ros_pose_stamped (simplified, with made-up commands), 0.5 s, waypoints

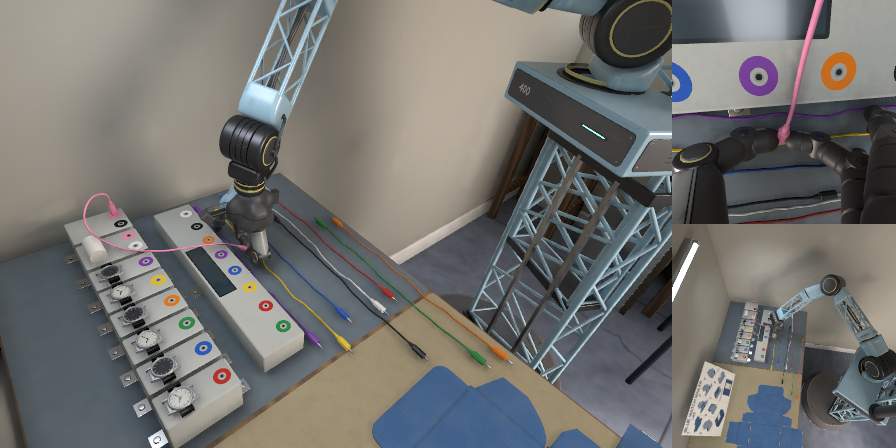R 758 -16 9, 6 -10 -99, 39 -91 11, 6, tips 0 -18 158, 30 101 174, 0 11 159, -30 99 175. Base. Camera 756 662 612, -22 -76 -61, -97 21 9
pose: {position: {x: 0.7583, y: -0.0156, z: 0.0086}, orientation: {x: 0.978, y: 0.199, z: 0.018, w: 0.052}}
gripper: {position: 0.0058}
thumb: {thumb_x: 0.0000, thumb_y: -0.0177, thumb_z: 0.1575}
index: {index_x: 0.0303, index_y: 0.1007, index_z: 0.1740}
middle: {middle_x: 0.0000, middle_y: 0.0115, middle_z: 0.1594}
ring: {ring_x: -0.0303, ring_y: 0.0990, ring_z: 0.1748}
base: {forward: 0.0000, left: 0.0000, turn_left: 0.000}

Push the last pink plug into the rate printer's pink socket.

pose: {position: {x: 0.7539, y: -0.0183, z: 0.0114}, orientation: {x: 0.978, y: 0.200, z: 0.017, w: 0.052}}
gripper: {position: 0.0096}
thumb: {thumb_x: 0.0000, thumb_y: -0.0200, thumb_z: 0.1570}
index: {index_x: 0.0303, index_y: 0.1029, index_z: 0.1729}
middle: {middle_x: 0.0000, middle_y: 0.0136, middle_z: 0.1591}
ring: {ring_x: -0.0303, ring_y: 0.1023, ring_z: 0.1727}
base: {forward: -0.0002, left: 0.0000, turn_left: 0.000}
